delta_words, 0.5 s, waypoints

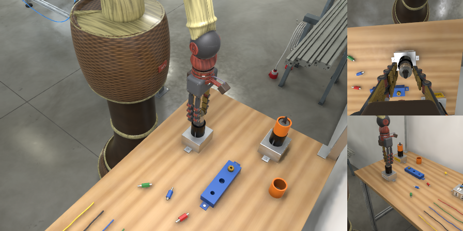R 84 732 670, 0 100 0, 65 0 76, 43. Base. Camera 883, 0 74 67, 100 0 0

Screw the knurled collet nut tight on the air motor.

R right 0 ccw 53 B500500500
